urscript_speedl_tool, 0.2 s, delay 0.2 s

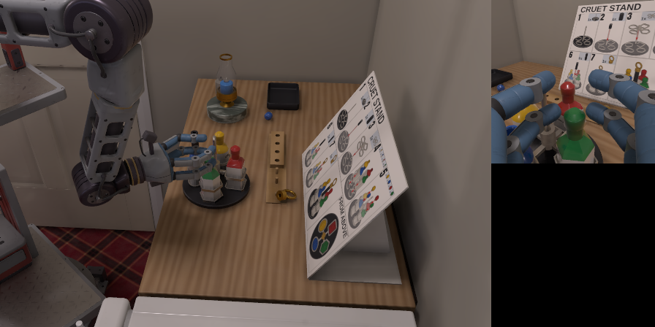R -88 675 887, 90 1 44, 44 -1 -90, 30, tips 18 -24 147, 18 23 147, -18 21 147, -18 -21 147. Base. Camera 827, 0 62 78, 100 0 0

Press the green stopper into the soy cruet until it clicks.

speedl(in_tool([0.004, 0.001, 0.001, 0.00, 0.00, 0.00]), a=5)
rq_move(225)
set_thumb([0.000, 0.014, 0.000])
set_index([0.000, -0.015, 0.000])
set_middle([0.000, -0.014, 0.000])
set_ring([0.000, 0.013, 0.000])
set_base([0.000, 0.000, 0.00])
